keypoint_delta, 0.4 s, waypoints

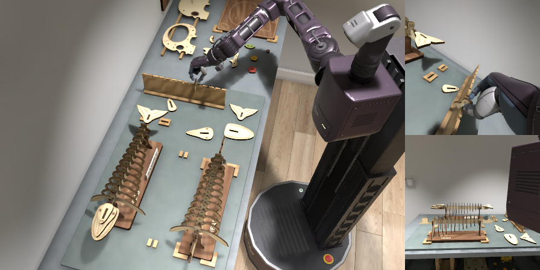R -22 1140 1089, -14 98 -14, -95 -9 31, 5, tips 13 27 104, 13 52 105, 6 36 62, -8 33 56, -18 33 50. Base. Camera 1289, 0 81 58, 100 0 0

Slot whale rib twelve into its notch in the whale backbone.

R498505501496499500504500498t499508500i500493500m500500499r500500500l501500499 B500500500
